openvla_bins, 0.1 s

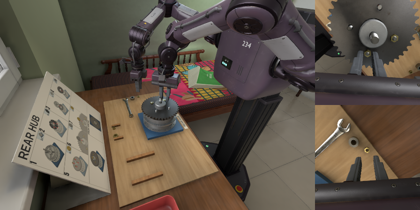R -104 -94 897, -3 79 61, 24 -59 77, 24. L 33 -33 730, -2 78 62, -95 -21 23, 18. Base. Camera 552, 2 -79 -61

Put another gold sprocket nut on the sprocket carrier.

128 128 128 128 128 128 56 127 128 128 128 94 102 14 128 128 128
